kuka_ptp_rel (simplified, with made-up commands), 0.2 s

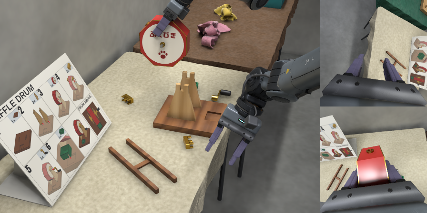R joints 5 24 -32 125 -13 -92 -117, 454 -144 314, 55 -8 -83, -19 -98 -4, 62. L joints 22 77 -91 128 12 -62 -30, 273 359 174, 44 21 -87, 87 -34 35, 58. Torso joints 603. Base. Camera 391 1131 814, 4 -84 -54, -100 -5 0

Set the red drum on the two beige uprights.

R: PTP_REL {A1 6.14, A2 2.74, A3 -13.00, A4 2.13, A5 -0.79, A6 -5.25, A7 14.01}
R: GRIP(52.3)
L: PTP_REL {A1 0.03, A2 0.00, A3 0.05, A4 -0.01, A5 -0.11, A6 0.00, A7 0.08}
